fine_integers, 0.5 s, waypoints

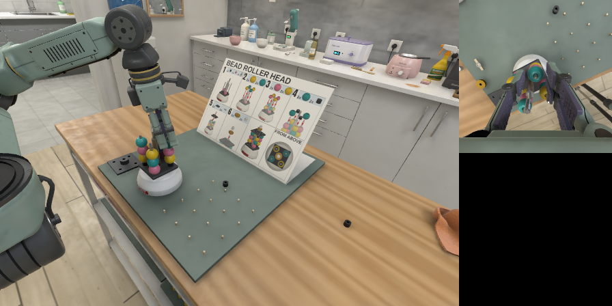R 567 53 169, 14 -10 -98, -60 -80 -1, 35. Base. Camera 241 -349 470, 69 44 -57, 57 -82 6
56707,5331,16886,29224,-9724,2607,3499,0,0,0

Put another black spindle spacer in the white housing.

59096,-1223,22284,29636,-9865,809,3498,-6,2,1
